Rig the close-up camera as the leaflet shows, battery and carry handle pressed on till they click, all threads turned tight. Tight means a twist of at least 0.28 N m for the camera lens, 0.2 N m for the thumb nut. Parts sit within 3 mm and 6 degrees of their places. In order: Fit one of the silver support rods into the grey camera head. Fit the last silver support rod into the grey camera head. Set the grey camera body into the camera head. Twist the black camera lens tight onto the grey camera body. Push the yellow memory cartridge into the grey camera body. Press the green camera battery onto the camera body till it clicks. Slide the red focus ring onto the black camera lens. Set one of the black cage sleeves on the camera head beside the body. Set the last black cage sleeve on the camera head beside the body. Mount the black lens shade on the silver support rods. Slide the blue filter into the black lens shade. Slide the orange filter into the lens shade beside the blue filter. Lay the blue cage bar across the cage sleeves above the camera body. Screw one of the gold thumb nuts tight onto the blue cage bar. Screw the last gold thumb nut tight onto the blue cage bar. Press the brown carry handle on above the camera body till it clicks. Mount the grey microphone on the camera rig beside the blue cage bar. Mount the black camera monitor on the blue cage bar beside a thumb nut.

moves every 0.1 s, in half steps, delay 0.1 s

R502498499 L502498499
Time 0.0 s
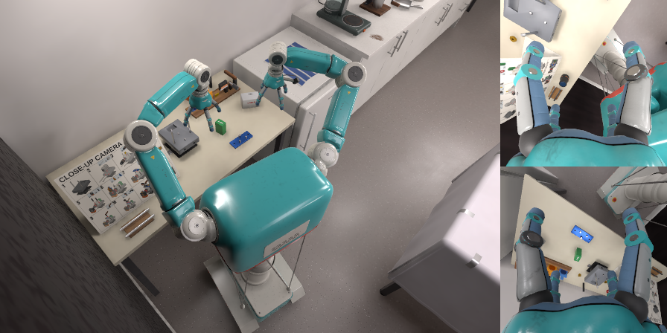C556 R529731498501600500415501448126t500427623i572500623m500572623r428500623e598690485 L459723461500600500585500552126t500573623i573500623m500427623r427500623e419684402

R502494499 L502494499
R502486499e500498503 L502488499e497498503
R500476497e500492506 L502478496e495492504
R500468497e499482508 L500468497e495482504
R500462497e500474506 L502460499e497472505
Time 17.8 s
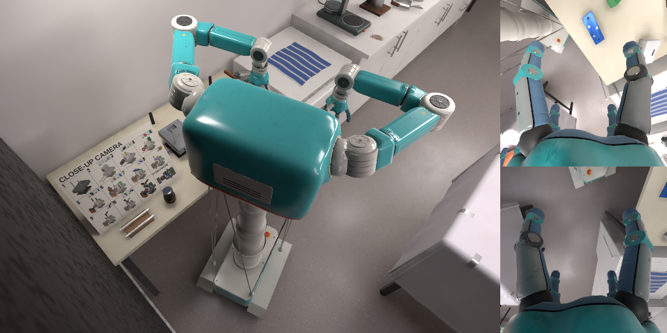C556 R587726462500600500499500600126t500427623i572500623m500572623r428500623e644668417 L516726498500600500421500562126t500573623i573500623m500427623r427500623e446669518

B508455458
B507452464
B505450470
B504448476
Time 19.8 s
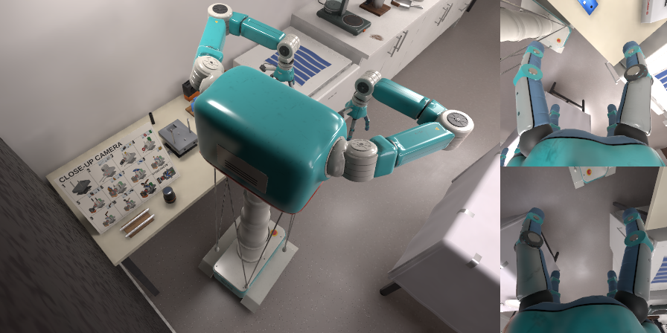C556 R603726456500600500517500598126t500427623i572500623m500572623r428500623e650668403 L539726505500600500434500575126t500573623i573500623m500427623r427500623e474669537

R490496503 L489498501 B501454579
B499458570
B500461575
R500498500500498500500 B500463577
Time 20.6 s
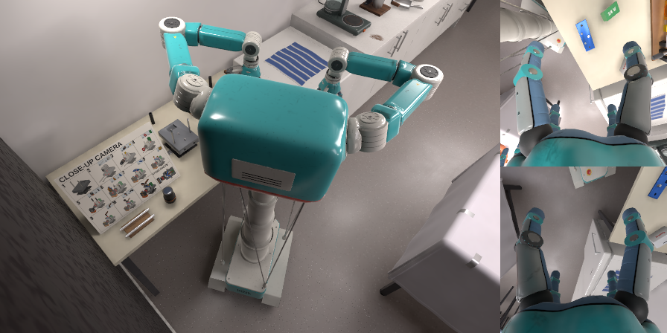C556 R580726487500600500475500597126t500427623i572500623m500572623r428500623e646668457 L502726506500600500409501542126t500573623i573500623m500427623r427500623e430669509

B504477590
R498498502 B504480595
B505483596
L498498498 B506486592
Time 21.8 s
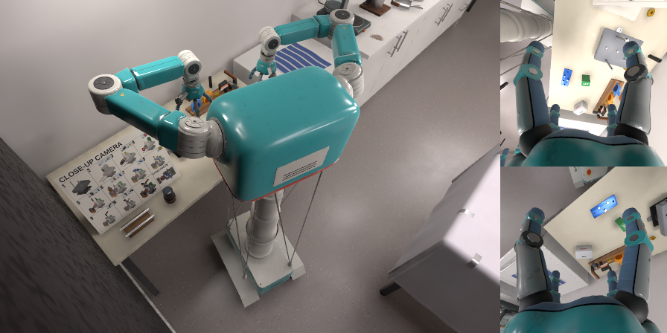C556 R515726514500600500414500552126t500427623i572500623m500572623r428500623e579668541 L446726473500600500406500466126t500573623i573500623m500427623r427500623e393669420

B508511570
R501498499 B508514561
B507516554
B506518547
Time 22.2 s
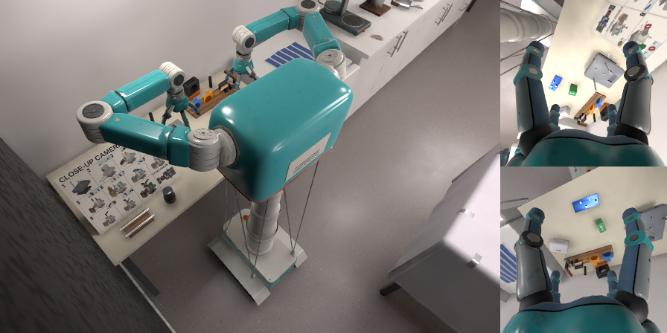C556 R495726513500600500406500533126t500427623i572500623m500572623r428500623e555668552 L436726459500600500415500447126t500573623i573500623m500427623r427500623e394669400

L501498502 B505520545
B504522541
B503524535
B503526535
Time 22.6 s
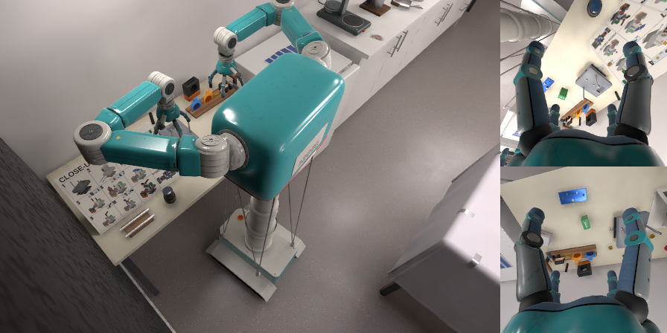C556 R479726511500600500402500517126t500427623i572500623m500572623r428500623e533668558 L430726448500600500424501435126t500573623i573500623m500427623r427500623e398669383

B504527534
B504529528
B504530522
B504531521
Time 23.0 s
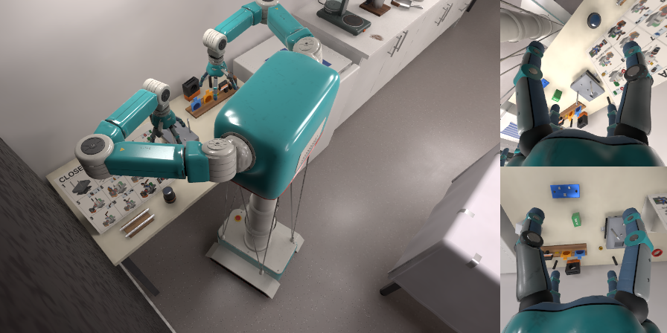C556 R470726508500600500400500508126t500427623i572500623m500572623r428500623e520668560 L428726440500600500431501428126t500573623i573500623m500427623r427500623e402669372

B505531519
B505532512
R501498497500502500500
R503498501 L501498502
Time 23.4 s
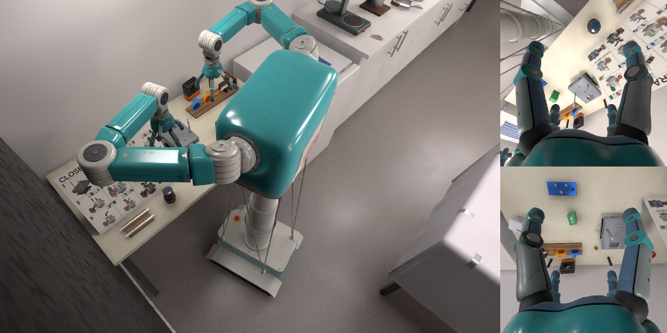C556 R466726506500600500400500503126t500427623i572500623m500572623r428500623e513668561 L427726436500600500435501424126t500573623i573500623m500427623r427500623e404669367

hold
hold
hold
hold
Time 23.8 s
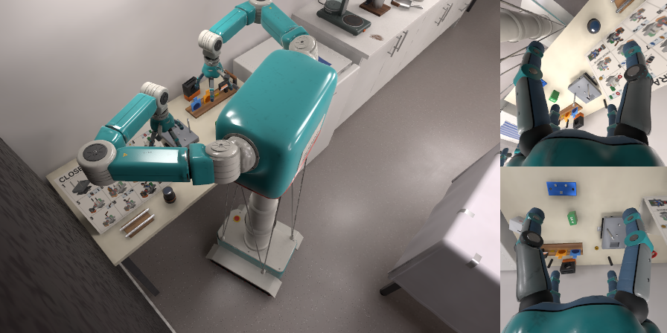C556 R467726506500600500400500504126t500427623i572500623m500572623r428500623e513668561 L427726436500600500435500424126t500573623i573500623m500427623r427500623e404669367

hold
L485520482500506500500t500493500i493500500m500507500r507500500 B500500500
L466544461500512500500t500488500i488500500m500512500r512500500
L455562442500518500500t500489500i489500500m500511500r511500500
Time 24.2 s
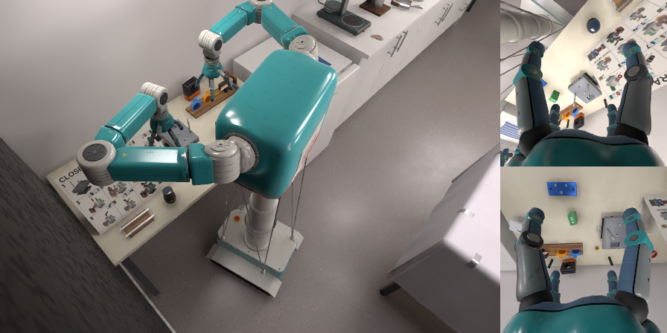C556 R466726505500600500400500503126t500427623i572500623m500572623r428500623e513668560 L425730433501600500433500425123t500568624i568500624m500432624r432500624e406671361

R504496499 L448570444500524500500t500491500i489500500m500511500r511500500
R502500506500502500500 L441574449500528500500t500494500i489500500m500511500r511500500
R503498503 L443572444500532500500t500495500i489500500m500511500r511500500
R505496496500500500500 L447572437500534500500t500495500i489500500m500511500r511500500
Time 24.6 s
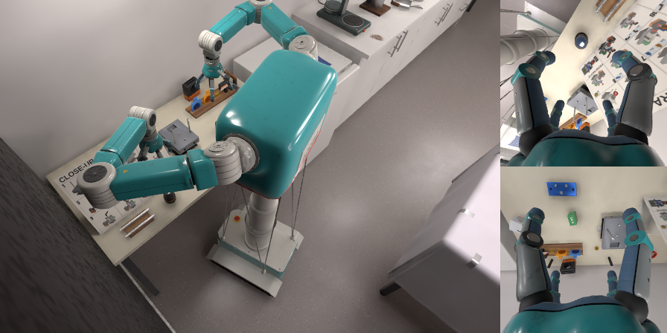C556 R467726506500600500400500504126t500427623i572500623m500572623r428500623e514668561 L414743424501600500422501437100t500557624i556500624m500444624r444500624e407676353

R502496493500498500500 L446574435500534500500t500494500i489500500m500511500r511500500
R497498497 L444576440501534502500t500493500i489500500m500511500r511500500
L442576442501536502500t500492500i488500500m500512500r512500500
L446576441500536500500t500491500i488500500m500512500r512500500
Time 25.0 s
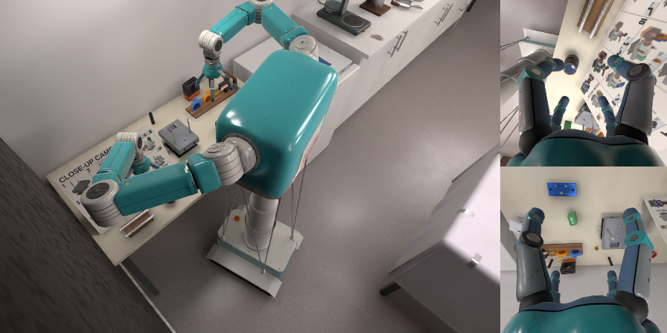C556 R467726506500600500400500504126t500427623i572500623m500572623r428500623e513668561 L402760411501600500409500459080t500550624i543500624m500457624r457500624e410681344

L449574442500534500500t500491500i488500500m500512500r512500500
L449578444500532500500t500489500i494500500m500506500r506500500
L449580449501530502500t500488500i495500500m500505500r505500500e505530502
L452582452501526502500t500495499i492500498m500508498r508500498
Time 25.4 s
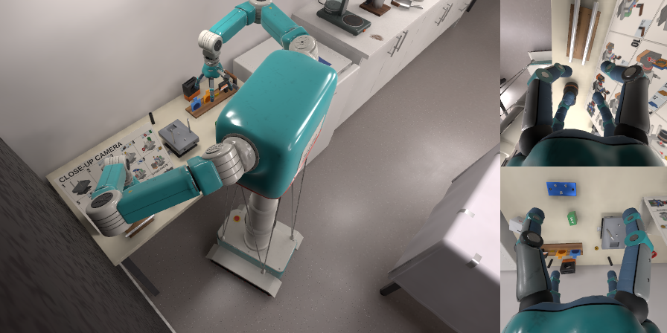C556 R467726506500600500400500504126t500427623i572500623m500572623r428500623e513668561 L390777399501600500402501482055t500539624i530500624m500470624r470500624e412687340

L458580456500522500500t500482494i473500488m500527488r527500488
L474574469500516500500t500496499i496500499m500504499r504500499
L488560485t500486496i487500494m500513494r513500494
L497532497501504502500t500504503i514500505m500486505r486500505
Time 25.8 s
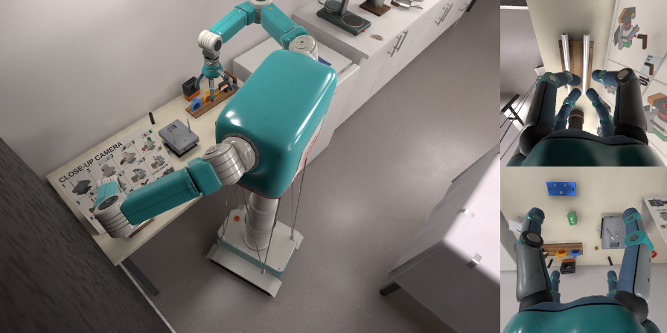C556 R466726506500600500400500504126t500427623i572500623m500572623r428500623e513668561 L381794390501600500400501498024t500524621i514500618m500486618r486500618e413696343

L500508500
hold
hold
Lt500501500
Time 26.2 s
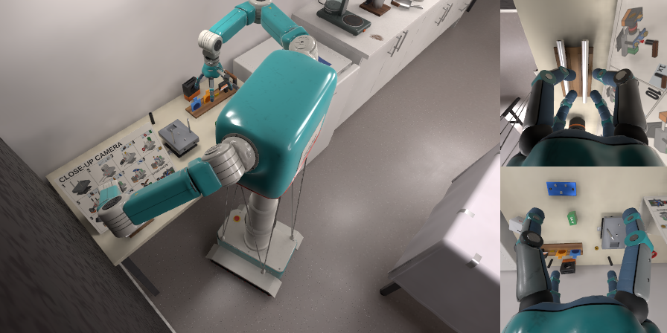C556 R467726506500600500400500504126t500427623i572500623m500572623r428500623e513668561 L381799390500600500400500500039t500527623i525500623m500475623r475500623e414699345

hold
L502494499
hold
hold
L502496499
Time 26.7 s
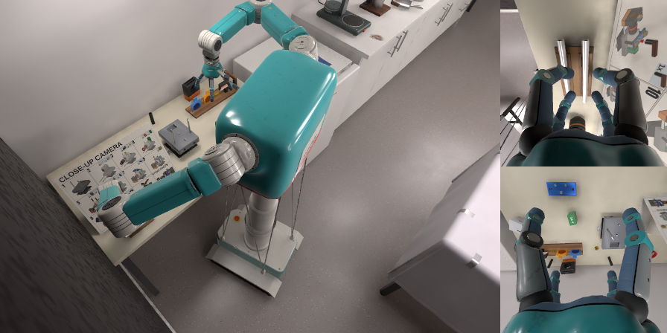C556 R466726506500600500400500504126t500427623i572500623m500572623r428500623e513668561 L381799390500600500400500500042t500528623i527500623m500473623r473500623e414699344

hold
hold
L501514504
L503530508500498500500
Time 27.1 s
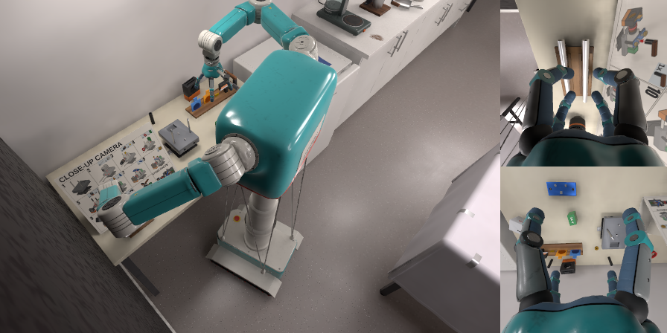C556 R466726506500600500400500504126t500427623i572500623m500572623r428500623e513668561 L381799390500600500400500500042t500528623i527500623m500473623r473500623e414699344

L503536508
L501532504
L503530501
L502528499
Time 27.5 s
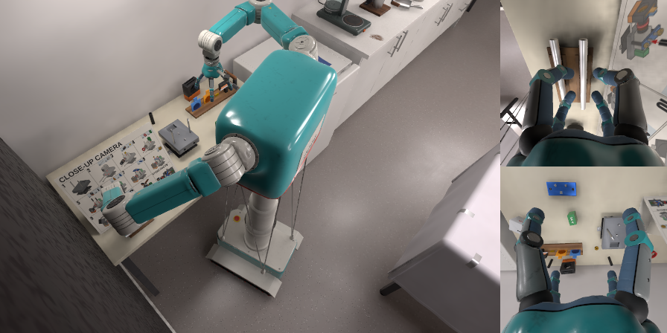C556 R466726506500600500400500504126t500427623i572500623m500572623r428500623e513668561 L381806391500600500400500499042t500528623i527500623m500473623r473500623e415704348

L502516499
hold
hold
Lt500495500i496500500m500504500r504500500
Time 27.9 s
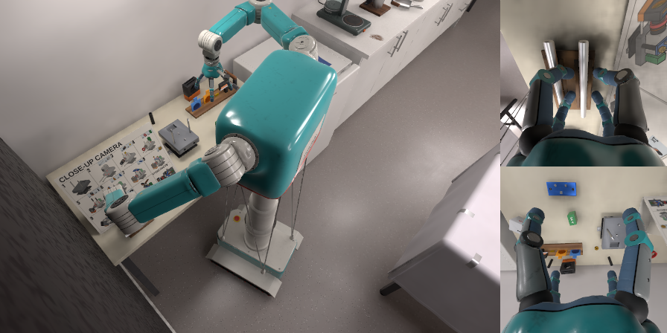C556 R466726506500600500400500504126t500427623i572500623m500572623r428500623e513668561 L381810391500600500400500499042t500528623i527500623m500473623r473500623e416707350

Li495500500m500505500r505500500
Lt500494500i495500500m500505500r505500500
Lt500494500i495500500m500505500r505500500
Lt500495500i495500500m500505500r505500500
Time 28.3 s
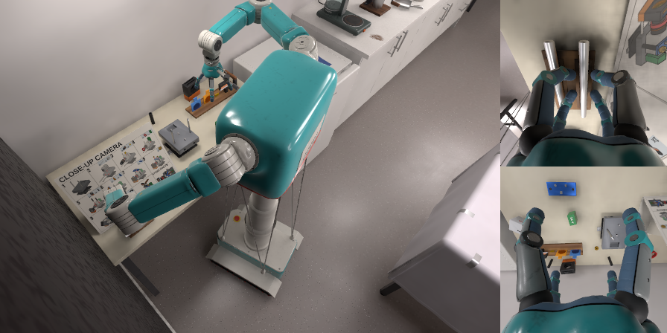C556 R466726506500600500400500504126t500427623i572500623m500572623r428500623e513668561 L381810391500600500400500499031t500522623i523500623m500477623r477500623e416707350

Lt500494500i495500500m500505500r505500500
Lt500494500i495500500m500505500r505500500
Lt500494500i495500500m500505500r505500500
Lt500494500i495500500m500505500r505500500
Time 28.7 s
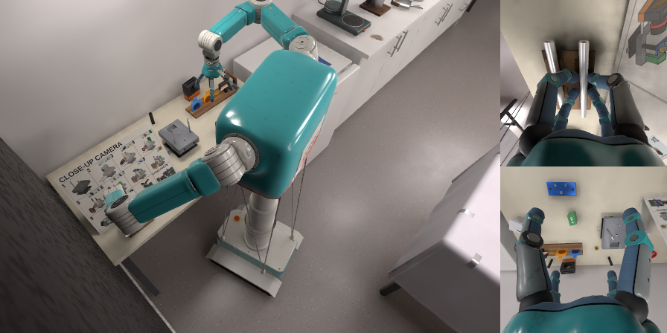C556 R467726506500600500400500504126t500427623i572500623m500572623r428500623e513668561 L381810391500600500400500499020t500516623i518500623m500482623r482500623e416707350

Lt500499500i494500500m500505500r505500500
Li500500499m500500499r505500500
hold
Lt500491496i489500495m500511495r509500495
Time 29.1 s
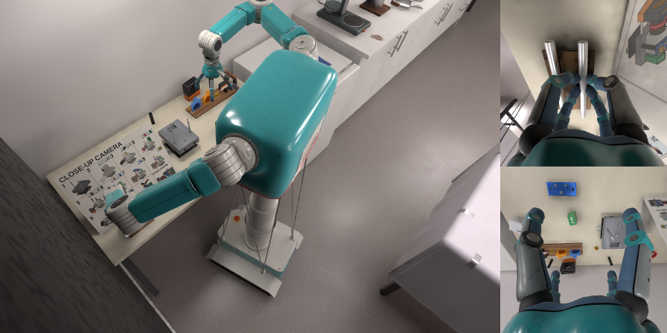C556 R467726506500600500400500504126t500427623i572500623m500572623r428500623e513668561 L381810391500600500400500499015t500514624i515500624m500485624r487500624e416707350

Lm500511496r508500495
hold
Lt500493497i488500495m500512495r509500495
Lt500492496i487500493m500513493r511500494
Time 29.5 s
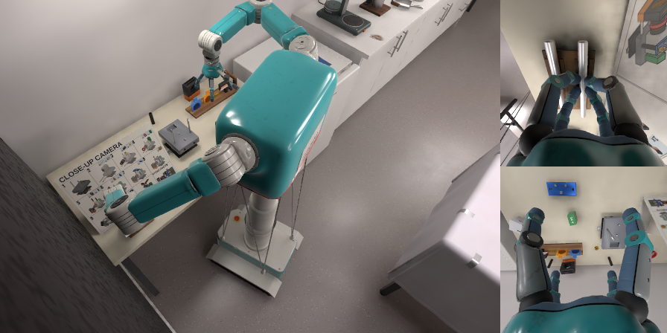C556 R467726506500600500400500504126t500427623i572500623m500572623r428500623e513668561 L381810391500600500400500499011t500510623i514500624m500486624r488500623e416707350

Li486500492m500514492r512500493
Lt500491495i484500492m500515492r513500493
Lt500490494i483500491m500517491r515500492
Lt500489494i482500490m500518490r516500491
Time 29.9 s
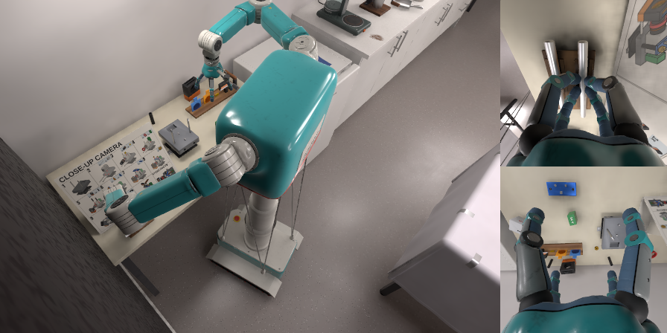C556 R467726506500600500400500504126t500427623i572500623m500572623r428500623e513668561 L381810391500600500400500499011t500510623i514500624m500486623r488500623e416707350

L500496500t500488493i481500489m500519489r517500490
L500492500t500487493i479500488m500520488r518500489
L500488500t500486492i478500487m500522487r519500488
L503474501t500485491i477500486m500523486r521500487
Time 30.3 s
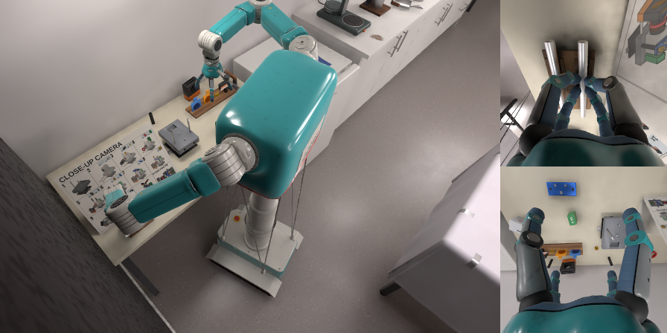C556 R466726506500600500400500504126t500427623i572500623m500572623r428500623e513668561 L381809391500600500400500499011t500510623i514500624m500486623r488500623e415706350

L506458504i476500485m500524485r522500486
L513438519t500484490i475500484m500525484r523500485
L523424532t500483489i474500483m500526483r524500484e483450489
L531420544t500482489i473500482m500527482r525500483
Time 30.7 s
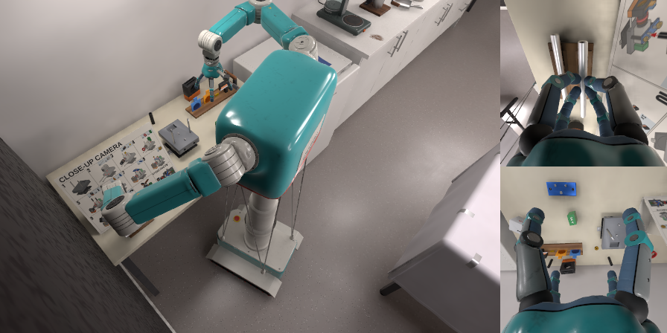C556 R466726506500600500400500504126t500427623i572500623m500572623r428500623e513668561 L382801393500600500400500499011t500510623i514500624m500486623r488500623e414701347

L536420551t500481488i472500481m500528481r526500482
L540422556t500481487i471500479m500529479r527500480
L542424557t500480486i470500478m500530478r528500479
L543426559t500479486i469500477m500531478r529500478
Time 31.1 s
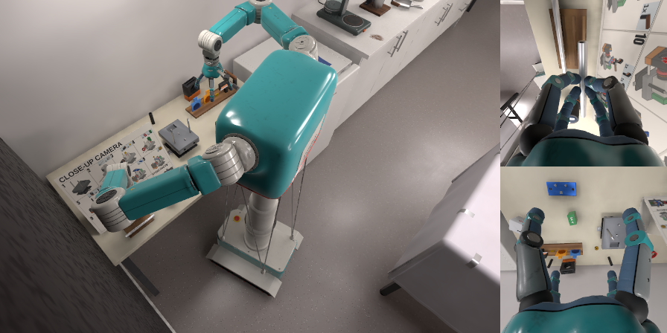C556 R466726506500600500400500504126t500427623i572500623m500572623r428500623e513668561 L391783405500600500400500499011t500510623i514500624m500486623r488500623e410690347

L540430558t500479485i468500476m500532476r530500477
L533440550t500478484i467500475m500533475r531500476
L527454537t500477484i466500474m500534474r531500475
L516474520t500476483i465500473m500535473r532500474
